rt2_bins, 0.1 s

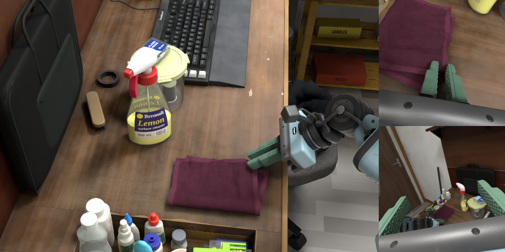R 409 -59 506, 16 98 -7, 99 -16 -2, 110. L 354 350 25, 60 48 -64, 61 -79 -2, 13. Camera -31 969 852, 47 -52 -71, -74 -67 0

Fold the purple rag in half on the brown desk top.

0 128 128 128 128 128 128 0 127 129 128 128 128 128 236
